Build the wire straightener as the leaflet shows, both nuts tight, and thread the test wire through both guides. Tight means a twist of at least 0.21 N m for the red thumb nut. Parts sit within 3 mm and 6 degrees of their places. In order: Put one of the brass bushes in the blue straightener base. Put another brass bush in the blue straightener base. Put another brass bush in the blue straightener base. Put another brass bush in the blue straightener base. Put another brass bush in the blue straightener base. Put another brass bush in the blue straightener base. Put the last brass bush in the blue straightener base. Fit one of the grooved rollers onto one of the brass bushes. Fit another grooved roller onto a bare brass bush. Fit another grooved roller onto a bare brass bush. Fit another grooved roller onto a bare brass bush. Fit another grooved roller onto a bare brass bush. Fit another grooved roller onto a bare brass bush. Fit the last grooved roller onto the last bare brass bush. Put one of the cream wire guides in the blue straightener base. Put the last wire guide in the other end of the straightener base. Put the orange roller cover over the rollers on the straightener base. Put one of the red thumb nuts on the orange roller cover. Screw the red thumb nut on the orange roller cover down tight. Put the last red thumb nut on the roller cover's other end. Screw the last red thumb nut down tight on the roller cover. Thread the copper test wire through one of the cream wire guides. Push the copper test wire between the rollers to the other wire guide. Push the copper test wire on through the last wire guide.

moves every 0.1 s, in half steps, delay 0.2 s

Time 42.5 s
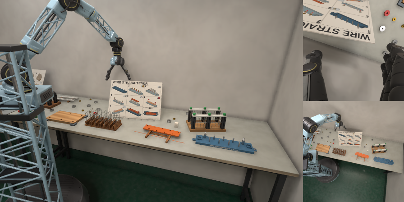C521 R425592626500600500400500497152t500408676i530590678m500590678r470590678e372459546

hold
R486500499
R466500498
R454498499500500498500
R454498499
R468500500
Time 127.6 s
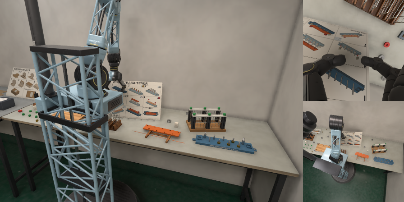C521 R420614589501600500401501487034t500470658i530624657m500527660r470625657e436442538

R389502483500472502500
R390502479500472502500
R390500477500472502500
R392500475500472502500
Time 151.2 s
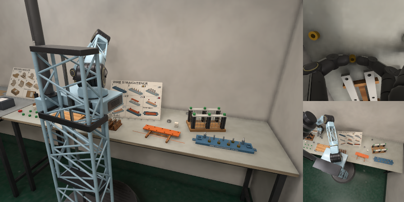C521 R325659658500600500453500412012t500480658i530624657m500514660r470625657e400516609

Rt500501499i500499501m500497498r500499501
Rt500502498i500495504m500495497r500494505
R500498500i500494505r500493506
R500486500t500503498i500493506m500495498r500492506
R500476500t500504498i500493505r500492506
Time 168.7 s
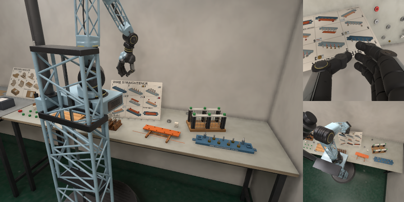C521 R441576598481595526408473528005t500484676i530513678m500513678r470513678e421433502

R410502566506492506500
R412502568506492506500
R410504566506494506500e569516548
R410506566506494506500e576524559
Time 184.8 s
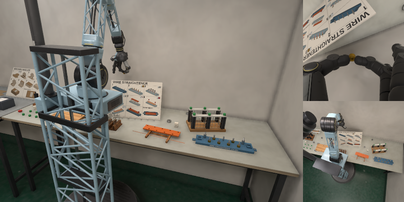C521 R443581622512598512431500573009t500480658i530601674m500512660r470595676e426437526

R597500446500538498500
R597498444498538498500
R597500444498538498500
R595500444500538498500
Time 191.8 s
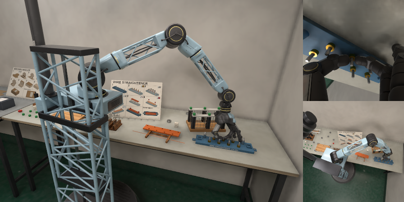C521 R610655497504598483597500524009t500480658i530601674m500512660r470595676e526505521

R500500500t500503498m500496498
R500498500t500501500m500499500
Rt500499500m500501500
R500498500
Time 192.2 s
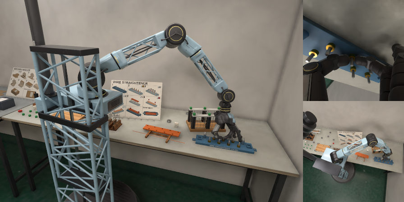C521 R610655497505598483597499524009t500480658i530601674m500512660r470595676e526505521

R500496500t500498500m500502500
R500492500t500498500m500502500e496498506
R498472500t500495500i500503498m500506500r500504498
R496450502500498500500t500493500i500513492m500510500r500515492
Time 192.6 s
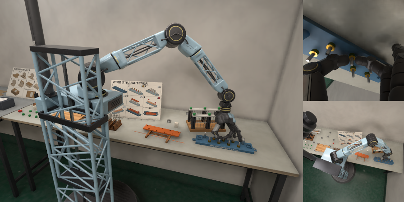C521 R610654497504598483597500524012t500478658i530601674m500514660r470595676e526505522

R494422502502492500500t500491500i500514491m500512500r500517491
R490404507502486502500t500489501i500513491m500512500r500516490
R481396515502484502500t500489503i500509493m500512500r500514490
R470400526502482502500t500492502i500509492r500512491
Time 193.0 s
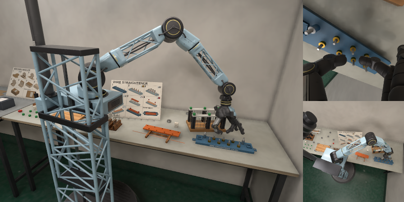C521 R609638498505599484596499529033t500469658i530614666m500526660r470612667e520493521

R460406535502480502500t500497500i500507494
R450416539502480504500t500500498r500504497
R439428548504480504500
R431440556504480504500i500501499
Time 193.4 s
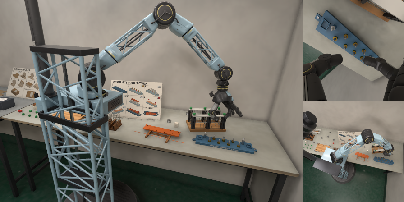C521 R601618505507599487590499543048t500463659i530624658m500534660r470624658e507476520

R426454563502478504500r500501499
R422466565502478504500
R420478569502478504500r500502498
R418486567502478506500
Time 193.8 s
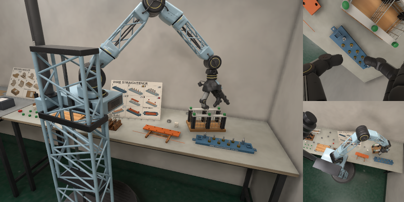C521 R587608516508599490583499556047t500464658i530625657m500534660r470623659e496465520

R416494569502478506500
R416498569504478504500
R416506569504478504500
R418514569502478504500
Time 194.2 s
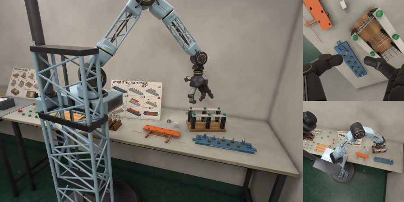C521 R567605533507600494571499571047t500464658i530625657m500534660r470623659e481455522

R420524567502478506500
R422532567502480506500
R426544561502480504500
R432558558502478504500
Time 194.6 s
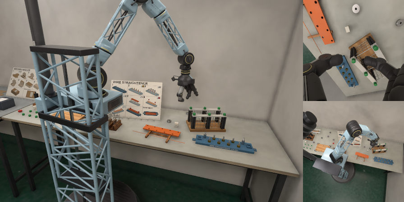C521 R551609546505600496560500580047t500464658i530625657m500534660r470623659e476453524

R441572550502478504500
R449582543502480504500
R460592535504482504500
R470598526504482504500
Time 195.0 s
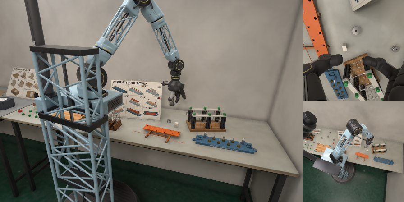C521 R536625559503600498544501590047t500464658i530625657m500534660r470623659e479458533

R481600515502482504500
R489596509502484502500
R494576504
R498552500
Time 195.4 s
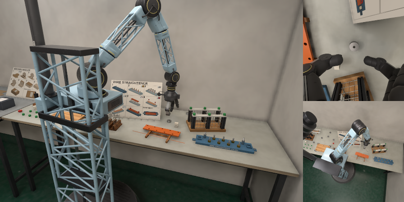C521 R531647563500600499532501595047t500464658i530625657m500534660r470623659e493471540

R498526498
hold
R500500500
hold
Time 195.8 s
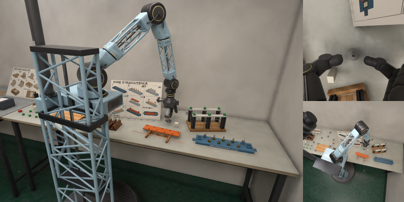C521 R530654563500600500531500595047t500464658i530625657m500534660r470623659e497476542

R500502500t500501500m500499500r500502498
R500514500t500504500m500496500
R502528500
R502530502m500495500
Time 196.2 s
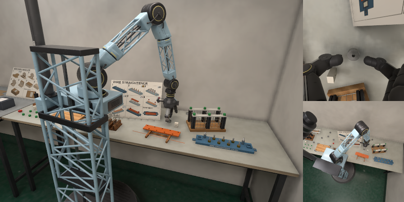C521 R530655563500600500531500595045t500465658i530625657m500533660r470622659e498477542

R500524502t500504500m500495500
R500512502t500506500m500495500
R500504500m500495500
Rm500495500
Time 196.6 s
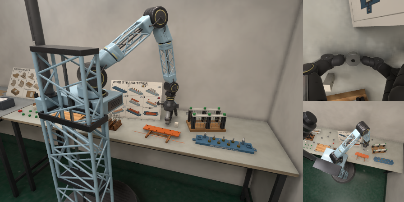C521 R531660563500600500531500595036t500468658i530625657m500528660r470622660e500481544

Rt500498500m500498500
Rt500499499i500499501m500497499r500502498
Rt500502498i500494505m500495497r500499501
Rt500504498i500493506m500493497r500495504
Ri500493506r500492506
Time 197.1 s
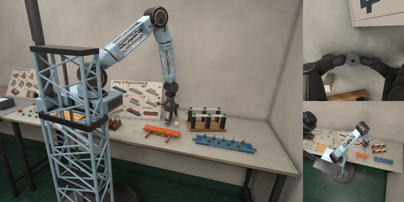C521 R531660563500600500531500595030t500471658i530623658m500524660r470621661e500481544

Rt500505499i500492506m500493498r500491507
R500498498i500492506
R500488498i500492506m500493497r500492506
R500474500t500505498i500492505m500492497r500492505
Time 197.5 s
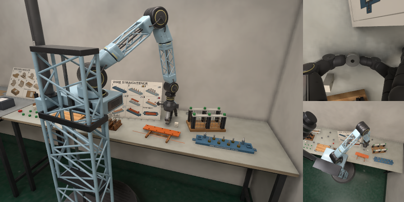C521 R531660563501600501531499595028t500471658i530616664m500523660r470616664e500481544

R500450500i500492505
R500428500i500492505r500496503
R500410500i500492505r500493504
R500398500i500492504r500494503
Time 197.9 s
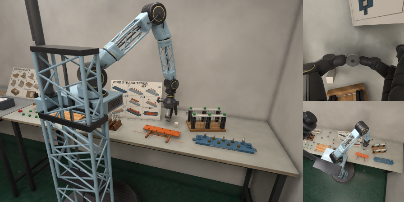C521 R531650563501600501531499595028t500472658i530606671m500523660r470608670e495473540

R500394500i500495502r500501499
R502398498498498502500i500496502
R517414481i500496502e454454463
R534436460e475468459
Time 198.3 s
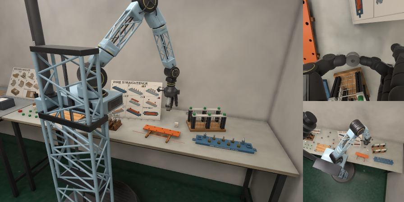C521 R531628563501600500531500595028t500472657i530598675m500523660r470601674e481459532

R552466437e505488456
R563488422e527502456
R567500418500498500500
R567500418
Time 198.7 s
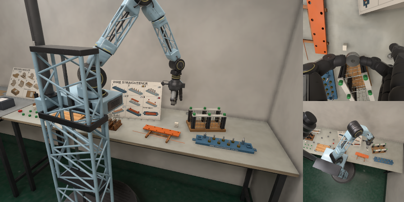C521 R541619551500600500530500595028t500472657i530595676m500523660r470603673e481455523

R565500418
R565500418
R565500418
R567498418
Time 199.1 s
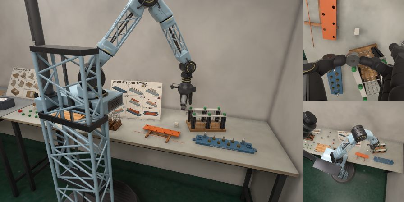C521 R555619533500600500529500596028t500472657i530595676m500523660r470603673e489458513

R565500418
R565500418498498500500
R565500418
R565500418
